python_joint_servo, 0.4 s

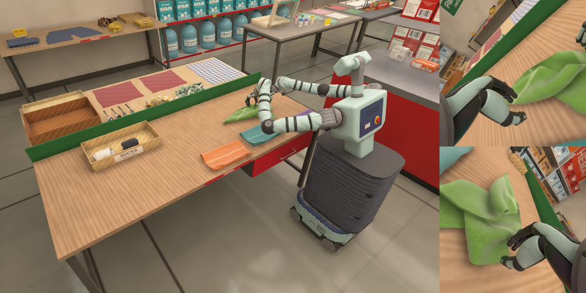R joints 94 6 -36 39 75 -71 1, 698 104 785, 7 -3 -100, 54 84 1, 21, tips 13 23 104, 18 56 105, 3 57 105. L joints 64 61 -16 101 94 -126 92, 616 326 882, -10 -3 -100, -95 -30 10, 30, tips 13 -18 104, 17 -61 105, 3 -61 105. Torso joints 110. Base. Camera -516 1408 1814, 62 -45 -64, -58 -81 0
right.servo_j([1.634, 0.112, -0.636, 0.674, 1.313, -1.246, 0.010])
right.gripper.move(0.021)
right.move_thumb(0.013, 0.023, 0.104)
right.move_index(0.018, 0.056, 0.105)
right.move_middle(0.003, 0.057, 0.105)
left.servo_j([1.115, 1.067, -0.287, 1.756, 1.635, -2.193, 1.606])
left.gripper.move(0.030)
left.move_thumb(0.013, -0.018, 0.104)
left.move_index(0.017, -0.061, 0.105)
left.move_middle(0.003, -0.061, 0.105)
torso.move(0.110)
base.move(0.000, 0.000, 0.000)

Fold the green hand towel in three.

right.servo_j([1.626, 0.099, -0.656, 0.659, 1.272, -1.195, -0.021])
right.gripper.move(0.023)
right.move_thumb(0.013, 0.021, 0.104)
right.move_index(0.018, 0.057, 0.105)
left.move_index(0.018, -0.061, 0.105)
